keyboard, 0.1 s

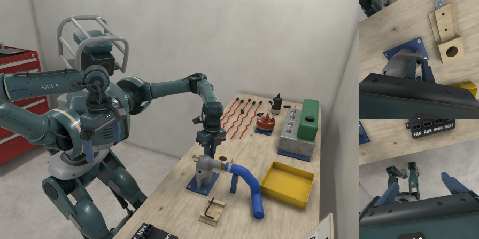R -208 420 669, 0 100 0, -41 0 -91, 110. L 139 609 918, 0 100 0, 87 0 48, 15. Base. Camera 1480, 1 43 90, 100 -3 0

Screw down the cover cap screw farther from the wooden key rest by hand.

L> d1 r3 w1 q12
